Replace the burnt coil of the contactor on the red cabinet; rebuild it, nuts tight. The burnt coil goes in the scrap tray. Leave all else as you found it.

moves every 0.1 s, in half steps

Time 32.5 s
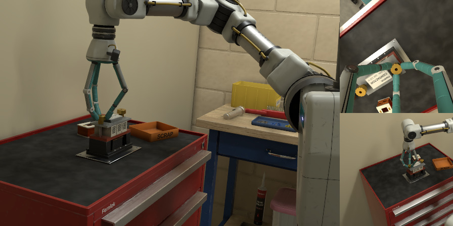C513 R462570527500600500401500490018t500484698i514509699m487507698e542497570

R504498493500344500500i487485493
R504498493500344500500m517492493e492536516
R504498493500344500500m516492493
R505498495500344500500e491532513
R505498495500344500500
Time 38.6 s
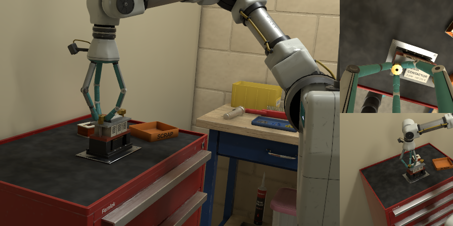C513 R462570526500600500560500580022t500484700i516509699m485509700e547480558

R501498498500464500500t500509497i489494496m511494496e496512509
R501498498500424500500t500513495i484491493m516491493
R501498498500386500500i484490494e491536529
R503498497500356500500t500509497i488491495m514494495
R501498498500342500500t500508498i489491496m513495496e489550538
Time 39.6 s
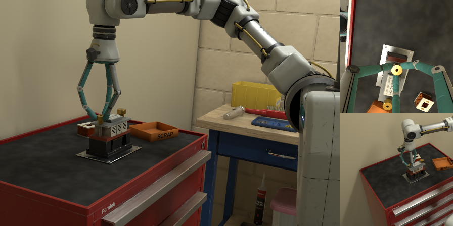C513 R462570526500600500419500558018t500486698i514509698m486507699e543493568

R501498496500334500500t500512496i485489494m519493493e491542523
R501498496500334500500t500513496i484488494m520493493
R501498494500334500500e490538517
R501498494500334500500i484488493
R501498494500334500500e489538515
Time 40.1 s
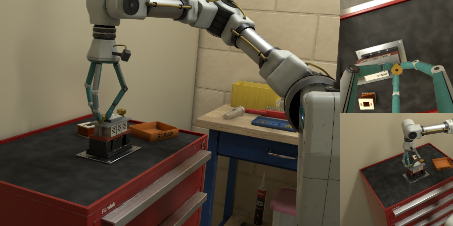C513 R462570527500600500411500455018t500486699i514508699m486507699e542501572

R501498494500334500500
R502498493500334500500e491534513
R502498493500334500500
R502498493500334500500e492530510
R502498493500334500500
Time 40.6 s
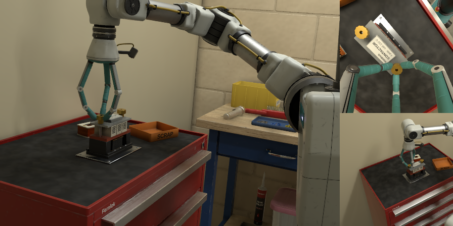C513 R462570527500600500499500400018t500485699i515508699m486507699e540507574

R504498493500334500500e492528508
R504498493500334500500
R505498495502334500500
R505498495502334500500e494530508
R503498495500334500500m518494493
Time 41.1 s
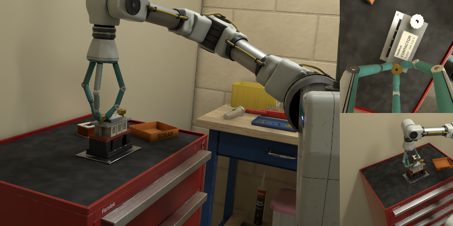C513 R462570526500600500589500454018t500485699i515507699m487507699e538513575

R503498497500334500500e493526506
R503498497500342500500
R503498497500382500500
hold
hold
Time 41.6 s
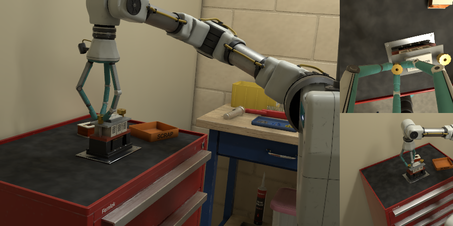C513 R462570526500600500591500542018t500486699i516507699m488508699e537517576

hold
Ri481490493m516492494
hold
Rt500510497i486492495m512494496
R501498498500504500500t500503499i495497499m504498499
R501496498500514500500t500499500i501500500m500501500
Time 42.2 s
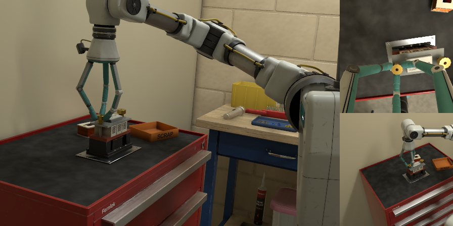C513 R462570526500600500589500545019t500485699i516508699m487508699e537517576

R501496498500556500500t500499500i501501500m499501500e504490499
R501496498500602500500t500498500i502501500m499501500
R501496498500640500500t500498500i502501500m498501500e510476498
R503498497500658500500t500496500i503502500m497502500
R503496497500666500500e509472496
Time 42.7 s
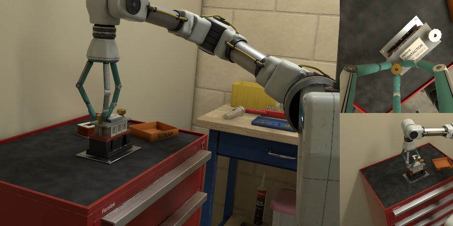C513 R462570526500600500597500474027t500480699i520509699m484511699e538514576

R503498495500668500500t500497500i501501500m497501500
R501498498502668500500t500498500i500501500m497501500e509472494
R501498498500668500500
R501498498500668500500e506472492
R501496498500670500500i500501500
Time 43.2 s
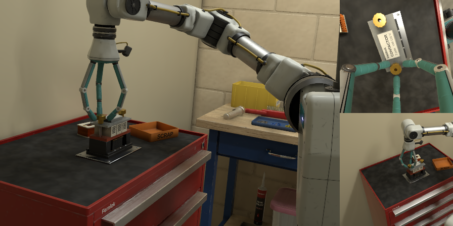C513 R462570526500600500531500405032t500478699i520511699m481512699e539509575

R501498498500670500500t500499500e508468490
R501496498500670500500
R501498498500668500500e510468489
R501496498500668500500
R501498498500668500500e509468487
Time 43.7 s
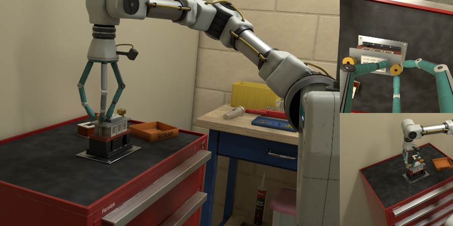C513 R462570526500600500428500431033t500477699i520511699m481512699e541502572

R501498496500668500500
R501498498500668500500e511466485
R503498497500668500500
R501496498500670500500e514460480
R503496497500670500500
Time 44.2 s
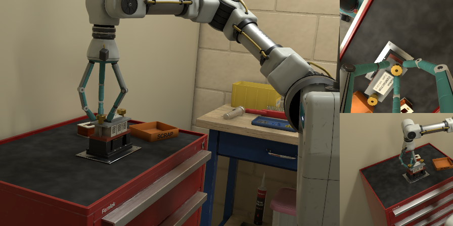C513 R462570526501600500410501544033t500477699i520511699m481512699e543495569

R501496498500670500500e512456474
R501496498500668500500
R501496498500668502500
R501498498502668501500e510454467
R501498498502668500500
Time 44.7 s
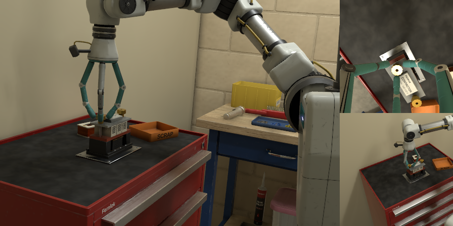C513 R462570526500600500489500599033t500477699i520511699m481512699e545487564

R501498498500660500500e509452459
R501496498500620500500
hold
hold
hold
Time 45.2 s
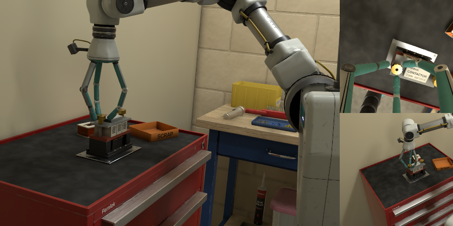C513 R462570526500600500559500581033t500477699i520511699m481512699e547480558

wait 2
Rt500502500i498499500m501498500
R501500498t500504500i496498500m503497500
hold
R501500498500498500500t500504500i496498500m504498500
R501500498500486500500t500504500i496498500m504498500
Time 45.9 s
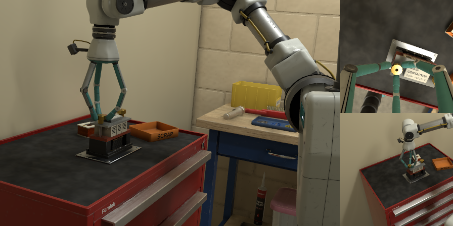C513 R462570526500600500560500580026t500481699i517510699m483509699e547480558

R501498496500464500500t500499500i499500500m501500500
R503498495500424500500t500503499i494497498m505497498
R501498496500386500500t500506497i490494496m509495496e492538533
R501498498500356500500t500506498i491494497m508496497
R501496498500342502500t500505498i490492496m509496497e491548537
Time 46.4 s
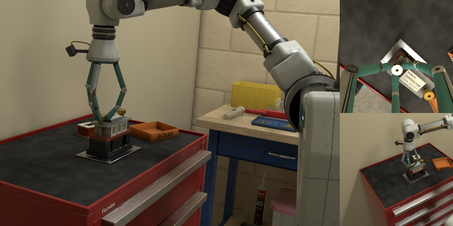C513 R462570526501600500513500599019t500485698i514510699m485506698e545485562

R501496498500338502500t500506498i489491495m512497496
R501496498500336500500t500507498i489490495m514496496e490548533
R501496496500336500500t500508498i487489495m516496495
R501496496500334500500t500510497i486488494m518495494e488544526
R501496496500334500500i485488494m519495494
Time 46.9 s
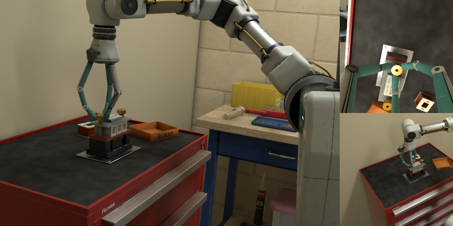C513 R462570526500600500419500559018t500485698i513510699m486505698e543494568

R501496496500334500500e489542521
R501496494500334500500t500510497
R501496494500334500500e490538517
R501498494500334500500
R501496494500334500500i486487493m519497493e491532513
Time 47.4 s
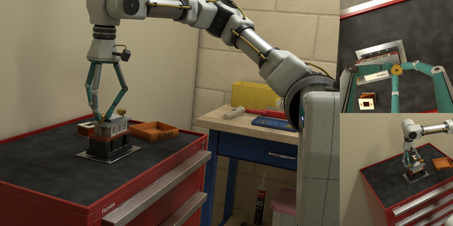C513 R462570527500600500411500455018t500485698i513509699m486505698e542501572

R502498493500334500500
R502496493500334500500
R502498493500334500500e491536513
R502498493500334500500
R504498493502334500500e492530508
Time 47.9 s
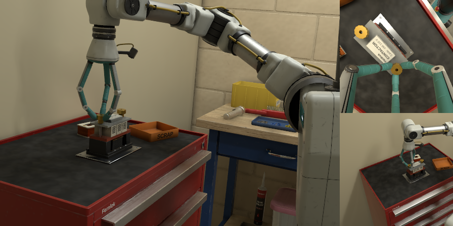C513 R462570527500600500499500400018t500484698i514508699m487505698e540507574

R505498495502334500500t500511496i484489493m517497494
R505498495502334500500e494526508
R505498495500334500500
R503498497500334500500
R503498497500334500500e494530508
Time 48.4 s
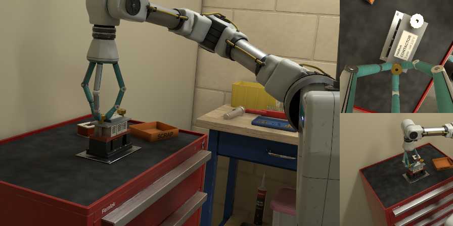C513 R462570526500600500589500454018t500485698i514508699m487505698e538513575

R503498497500334500500
R503498497500342500500t500506499i489493496m512500497
R503498497500382500500e495518503
hold
R501498498
